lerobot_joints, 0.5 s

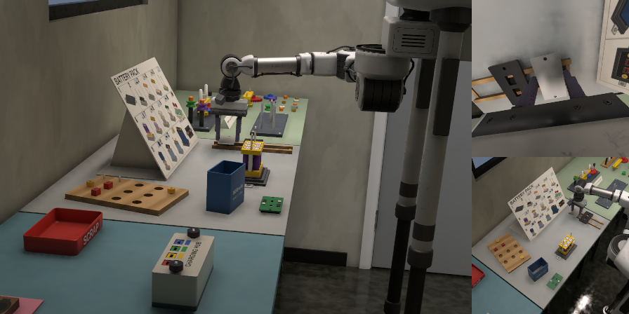R joints 86 92 -93 97 -88 86 -81, 662 -323 35, 1 1 -100, 100 3 1, 50. Torso joints 588. Base. Camera 381 1662 548, 12 -95 -28, -99 -14 4
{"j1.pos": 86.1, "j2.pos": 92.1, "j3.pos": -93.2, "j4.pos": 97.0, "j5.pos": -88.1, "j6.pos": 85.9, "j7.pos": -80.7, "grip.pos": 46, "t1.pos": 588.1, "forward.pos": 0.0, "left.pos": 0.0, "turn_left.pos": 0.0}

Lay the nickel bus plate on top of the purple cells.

{"j1.pos": 88.5, "j2.pos": 99.2, "j3.pos": -85.0, "j4.pos": 114.1, "j5.pos": -79.8, "j6.pos": 90.6, "j7.pos": -64.9, "grip.pos": 38, "t1.pos": 588.2, "forward.pos": -0.2, "left.pos": 0.1, "turn_left.pos": 0.0}
